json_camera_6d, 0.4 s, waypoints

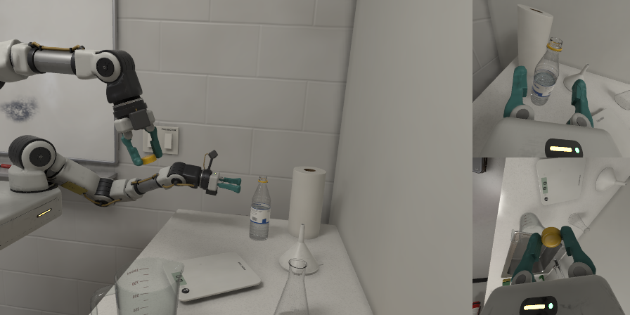R -193 -4 720, 28 93 24, 78 -36 52, 30. L 3 90 1092, 98 18 0, -4 20 -98, 72. Camera 1402, 6 -98 -21
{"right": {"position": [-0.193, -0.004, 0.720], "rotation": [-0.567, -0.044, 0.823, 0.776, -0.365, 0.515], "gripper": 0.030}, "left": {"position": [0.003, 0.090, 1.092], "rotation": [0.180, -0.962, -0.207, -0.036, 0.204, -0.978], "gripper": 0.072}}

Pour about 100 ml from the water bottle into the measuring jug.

{"right": {"position": [-0.192, -0.009, 0.715], "rotation": [-0.566, -0.043, 0.823, 0.776, -0.364, 0.515], "gripper": 0.022}, "left": {"position": [0.007, 0.095, 1.090], "rotation": [0.174, -0.963, -0.206, -0.033, 0.203, -0.979], "gripper": 0.072}}
